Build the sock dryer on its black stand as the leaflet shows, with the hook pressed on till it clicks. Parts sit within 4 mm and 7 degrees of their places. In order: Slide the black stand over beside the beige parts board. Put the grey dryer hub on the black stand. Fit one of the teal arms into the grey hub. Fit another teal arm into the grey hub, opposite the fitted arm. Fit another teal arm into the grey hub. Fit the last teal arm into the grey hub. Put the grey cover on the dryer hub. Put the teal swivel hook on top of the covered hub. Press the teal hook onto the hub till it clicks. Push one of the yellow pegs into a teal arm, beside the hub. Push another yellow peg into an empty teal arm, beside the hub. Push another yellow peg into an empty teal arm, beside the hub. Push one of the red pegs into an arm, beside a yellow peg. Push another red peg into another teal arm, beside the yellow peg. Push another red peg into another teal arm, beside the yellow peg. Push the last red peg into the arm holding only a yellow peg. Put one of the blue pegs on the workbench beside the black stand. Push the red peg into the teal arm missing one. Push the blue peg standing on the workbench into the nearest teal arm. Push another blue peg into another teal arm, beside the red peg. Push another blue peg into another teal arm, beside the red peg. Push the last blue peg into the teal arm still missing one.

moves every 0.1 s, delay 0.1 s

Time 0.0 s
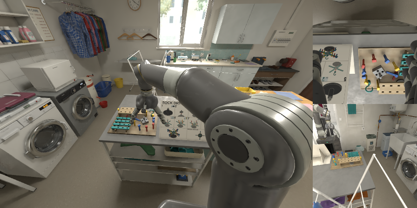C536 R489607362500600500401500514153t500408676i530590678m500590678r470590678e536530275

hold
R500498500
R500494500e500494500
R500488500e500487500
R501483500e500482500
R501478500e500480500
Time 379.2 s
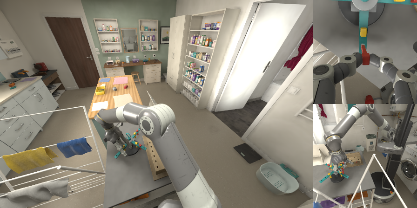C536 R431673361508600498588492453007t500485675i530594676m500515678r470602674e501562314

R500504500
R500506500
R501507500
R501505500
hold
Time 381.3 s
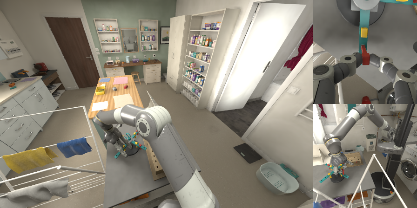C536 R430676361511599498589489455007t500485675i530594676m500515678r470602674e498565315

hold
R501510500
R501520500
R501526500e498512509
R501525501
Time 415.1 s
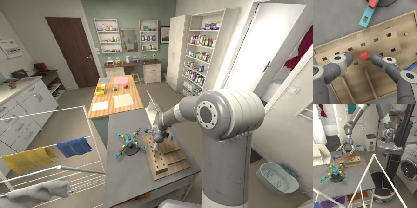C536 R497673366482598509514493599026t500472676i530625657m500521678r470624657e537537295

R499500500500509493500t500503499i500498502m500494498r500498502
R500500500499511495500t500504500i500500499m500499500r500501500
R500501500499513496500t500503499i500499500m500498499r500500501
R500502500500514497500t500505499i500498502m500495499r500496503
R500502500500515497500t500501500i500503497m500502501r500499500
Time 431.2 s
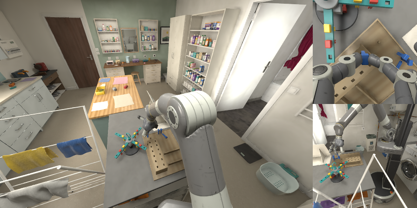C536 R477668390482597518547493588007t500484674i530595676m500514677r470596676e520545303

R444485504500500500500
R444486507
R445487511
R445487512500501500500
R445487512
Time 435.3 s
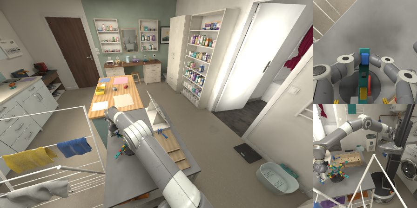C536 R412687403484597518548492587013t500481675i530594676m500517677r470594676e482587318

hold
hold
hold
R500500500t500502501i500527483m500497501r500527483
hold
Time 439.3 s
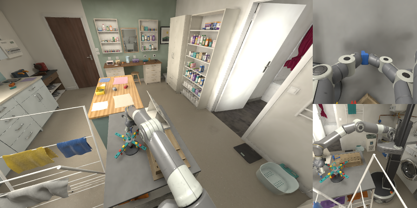C536 R437701426481596519549492587007t500484674i530602674m500514677r470594676e495598333

hold
Rt500521490i500505497m500467482
Rt500507497i500502499m500488495
Rt500499500i500500501m500501500
Rt500498500i500499501m500502500
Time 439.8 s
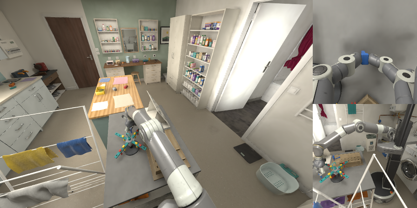C536 R437701426481596519549492587011t500482674i530602674m500516677r470594676e495598333

Rt500497500m500502500
Rt500496500i500499501m500503500
Rt500496500i500504498m500504500r500506498
Ri500507495r500510495
Rt500498501i500509494m500503500r500516491
Rt500498501i500511492r500516490
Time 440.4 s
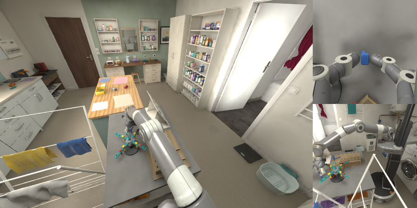C536 R437701426481596519549492587020t500478675i530606671m500521677r470601673e495598333

Rt500498501i500512491r500514491
Ri500511492r500511493
Ri500509492r500508494
R500498500t500495500m500505500r500506495
R500489500t500486500i500504496m500513500r500503497
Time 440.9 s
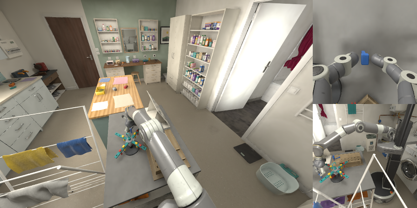C536 R437701426481596519549492587024t500475676i530620661m500523678r470620661e495598333

R501479500t500479500i500505496m500521500r500503497
R502474499500498500500t500474500m500525500
R503474498501496500500t500472500i500504496m500527500r500503497
R504478498503490499500t500471500m500527500r500503497
R506483496504484498500t500472500i500501499m500527500r500507494
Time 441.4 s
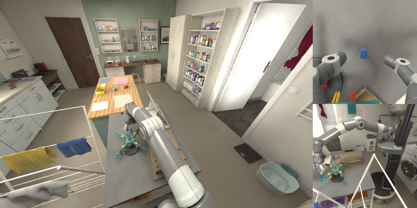C536 R438689426480596520544490589086t500445676i530624658m500554678r470618663e498589330

R507485495504482498500t500479500m500522500r500507494
R508485496504481499500t500485500r500507493
R509486496505481499500t500490499r500503497
R510487495505482499500r500502498
R510487494504482500500t500498500r500503498
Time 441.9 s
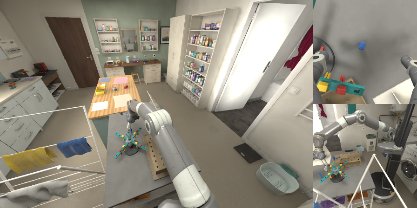C536 R442681423476595521509481598139t500418676i530625657m500580678r470622659e506578329

R510488494505481501500r500504496
R511489493506482501500r500502498
R511490492507483502500
R510491492508483503500
R512492493508483503500t500501500
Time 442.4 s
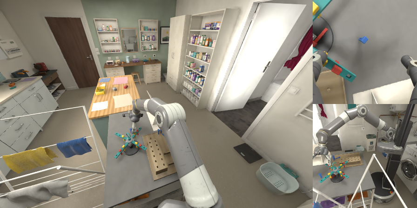C536 R448674419465591523473466590141t500416676i530625657m500580678r470625657e519568328

R513493493508483504500
R512493492508483505500
R512495491508483505500
R512495491507483505500
R512496492506483506500
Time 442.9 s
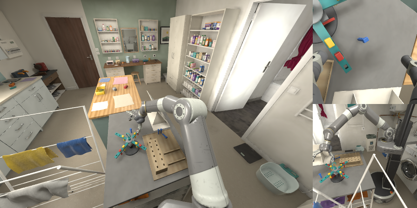C536 R454671414450583524449450570140t500418676i530625657m500580678r470625657e539564329

R512496492506483507500
R512497490506483508500
R511498489505483509500
R509500490505484510500
R508503489506485511500
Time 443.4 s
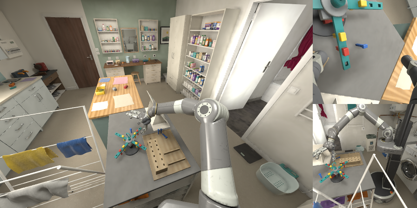C536 R459669409434574516439436546140t500418676i530625657m500580678r470625657e564573333

R507505488506487513500
R506505488506488515500
R505506489506488515500
R504507490505488515500
R502508490504489516500
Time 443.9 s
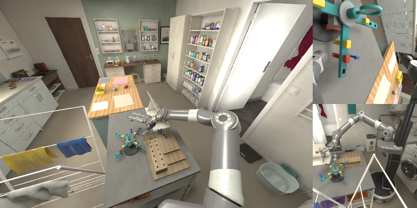C536 R462671403416554505448417521140t500418676i530625657m500580678r470625657e587598336

R501509491504490515500
R500510491503490514500
R499510492502490513500
R496511493501494508500
R494512494500498503500
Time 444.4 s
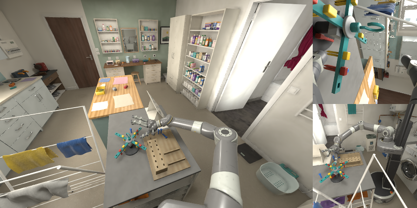C536 R462675398405531491469405507140t500418676i530625657m500580678r470625657e593623337

R492512495
R491512497
R491512498
R492512497
R493511497
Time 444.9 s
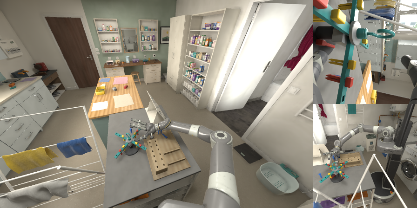C536 R457682396405530490470405507140t500418676i530625657m500580678r470625657e590628338

R494509498
R496505499
hold
hold
hold
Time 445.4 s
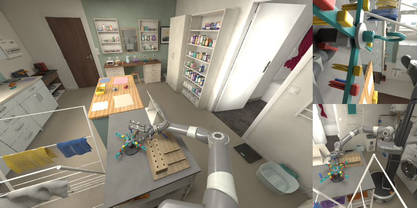C536 R455685395405530491470405507140t500418676i530625657m500580678r470625657e589630339

R496501500500502500500
R490502500499504501500
R488502500498505501500
R489503501499506500500
R489502501499505500500
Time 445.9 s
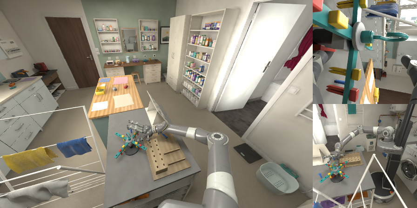C536 R450686395404529497471405511140t500418676i530625657m500580678r470625657e588632339

R489501501499504500500
R490501502499504500500
R491501501499504500500
R492501501
R492501502500501500500
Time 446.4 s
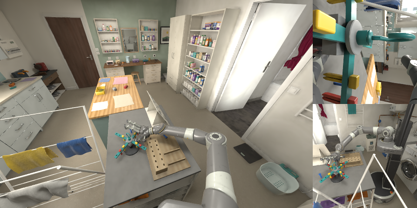C536 R445687396404529502472405515140t500418676i530625657m500580678r470625657e586633340

R492501503501501500500
R494500502501501500500
R497500501500501500500
hold
hold
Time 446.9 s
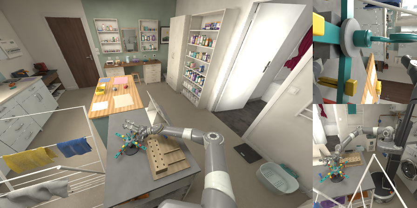C536 R442687397404529504472405515140t500418676i530625657m500580678r470625657e584634341

R500499500
hold
hold
R499502500500500499500
R499503500499500498500
R498504501499500497500
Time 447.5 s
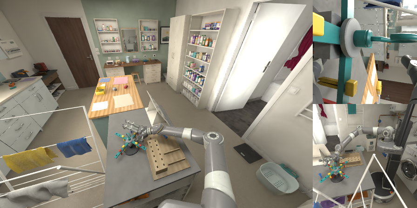C536 R442688397405530504471406516140t500418676i530625657m500580678r470625657e583632341

R498504501499501497500
R499504500
R499503500499500498500t500498499
hold
hold
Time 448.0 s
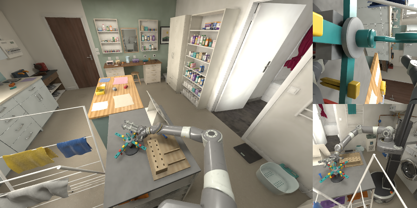C536 R441689398406534504467407517137t500420677i530625657m500580678r470625657e581629343

R503502498500500499500t500496499
R506502496499500498500t500495499
R508502496498500497500t500494498
R508501496498500497500t500493498
R507501495498499498500
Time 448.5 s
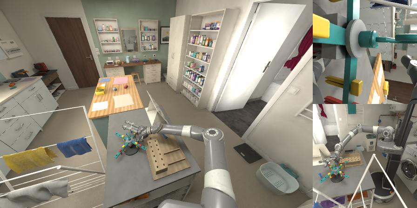C536 R444689396407538503463409519138t500420677i530625657m500580678r470625657e582625342

R507502495497499498500t500493498
R508502495497500498500
R508502494498501498500t500493497
R507502494498500498500
R507502493497500499500t500492497
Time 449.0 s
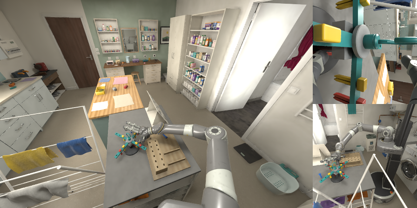C536 R447690394409541502461411523139t500418676i530625657m500580678r470625657e584621341

R506502494497500499500
R506502494498500499500t500493498
hold
R501502498499500499500
Rt500492498
